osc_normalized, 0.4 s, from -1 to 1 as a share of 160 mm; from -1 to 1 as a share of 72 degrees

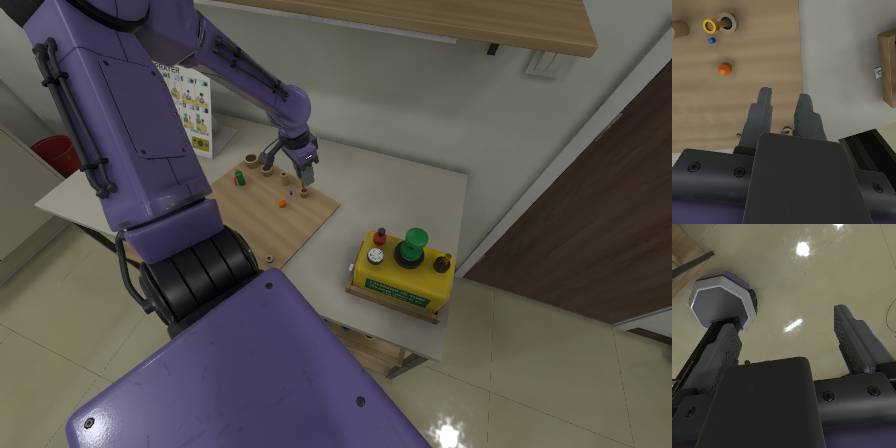R 416 -569 465, 0 0 -100, 0 -100 0, 94. L 380 489 216, 9 -1 -100, -9 -100 0, 25. Base. Head 48 56. Camera 98 53 748, 37 42 -83, 74 -67 0

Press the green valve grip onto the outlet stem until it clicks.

[0.000, 0.000, 0.000, 0.000, 0.000, 0.000, -1.00, -0.154, 0.554, -0.133, -0.001, -0.011, 0.059, 0.47, 0.000, 0.000, 0.000, 0.000, 0.000]
